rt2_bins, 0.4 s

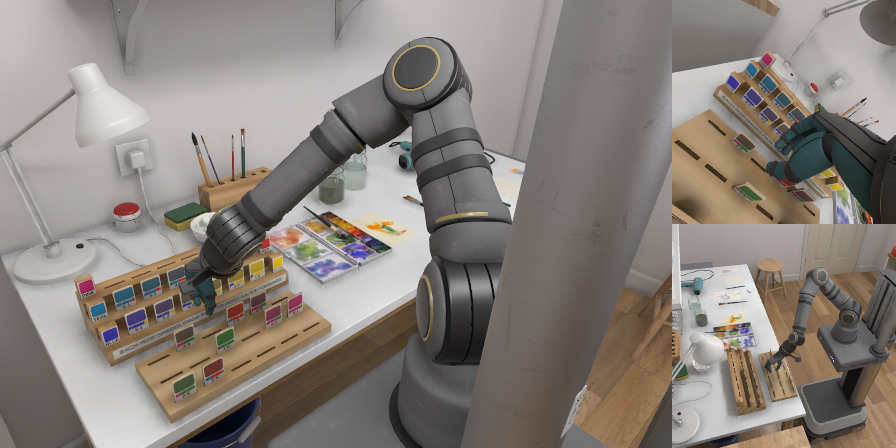R 493 92 110, 2 0 -100, 100 -3 2, 20, tips 13 23 105, 18 56 106, 4 56 105. Base. Camera -129 366 634, 64 -59 -49, -67 -75 2

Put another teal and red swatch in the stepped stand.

0 84 148 115 128 130 129 191 128 128 128 128 128 128 128 128 128 128 128 128
